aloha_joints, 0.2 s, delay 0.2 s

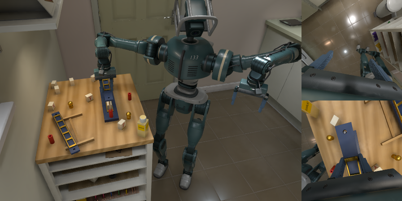R joints 115 72 -101 111 -78 91 -2, 418 -325 1138, 11 10 -99, 66 -75 0, 41. L joints 14 116 5 119 122 -94 28, 309 382 1209, 0 0 -100, 0 -100 0, 110. Torso joints 471. Base. Camera 1230 329 1845, -72 -34 -61, -44 90 2
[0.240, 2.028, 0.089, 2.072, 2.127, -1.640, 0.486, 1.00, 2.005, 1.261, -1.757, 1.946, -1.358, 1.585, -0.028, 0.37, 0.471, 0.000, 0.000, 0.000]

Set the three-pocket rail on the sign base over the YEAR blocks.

[0.239, 2.029, 0.090, 2.071, 2.128, -1.640, 0.486, 1.00, 2.004, 1.272, -1.834, 1.968, -1.390, 1.514, -0.030, 0.28, 0.471, 0.000, 0.000, 0.000]
